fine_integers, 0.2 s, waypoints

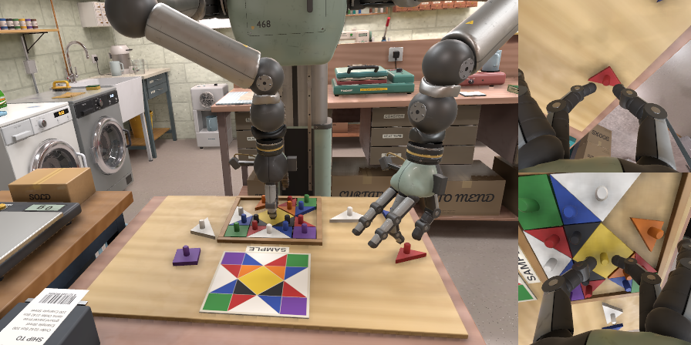R 354 -15 841, -10 -1 -99, -99 -5 10, 21, tips 0 -21 145, 23 97 134, 0 18 147, -23 99 132. L 485 266 861, 6 -9 -99, -54 84 -10, 23, tips 0 21 145, 23 -103 129, 0 -19 147, -23 -102 129. Base. Camera 1147 122 1243, -91 -19 -36, -18 98 -6
35431,-1457,84087,22172,-21119,-1072,2068,0,-2074,14459,2303,9671,13355,0,1764,14670,-2303,9910,13225,48477,26558,86063,-8716,29837,-1553,2270,0,2093,14482,2303,-10288,12871,0,-1947,14667,-2303,-10213,12948,0,0,0

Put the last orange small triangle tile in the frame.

35385,-1421,85352,22176,-21117,-1090,2323,0,-2178,14504,2303,10098,13076,0,1874,14671,-2303,10218,12968,48471,26542,86080,-8717,29834,-1552,2304,0,2161,14489,2303,-10297,12862,0,-1936,14672,-2303,-10239,12925,23,-11,-2
